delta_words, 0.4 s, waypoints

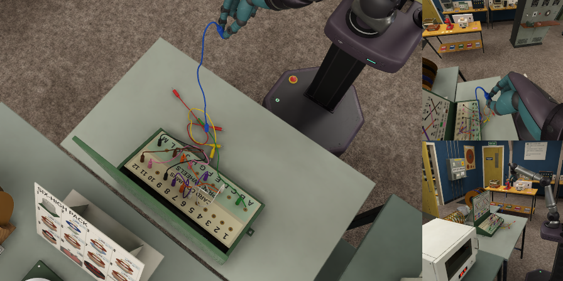R 26 721 496, -44 82 -36, -41 18 90, 0, tips 15 37 124, 16 58 126, 7 45 63, -10 43 56, -22 42 51. Base. Camera 2192, -1 95 32, 100 1 0

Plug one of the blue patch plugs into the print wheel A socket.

R right 0t503516494i502484494m500500500r500500500l501500501 B500500500
